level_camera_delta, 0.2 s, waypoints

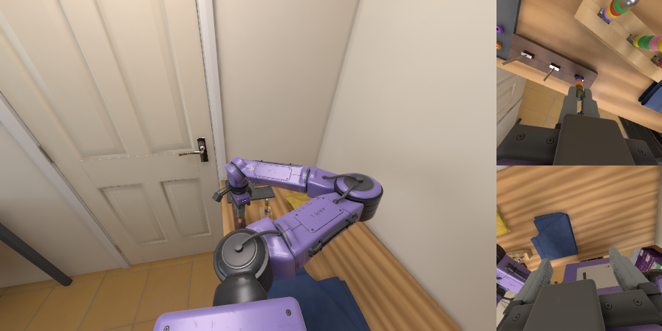R 299 139 -11, 0 100 0, 10 0 -99, 94. L -34 525 460, 0 100 0, 43 0 -90, 12. Base. Head 84 33. Camera 636, 0 55 84, 100 0 0

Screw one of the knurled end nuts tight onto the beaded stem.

R500500500 L499500500500613500494 B500500500
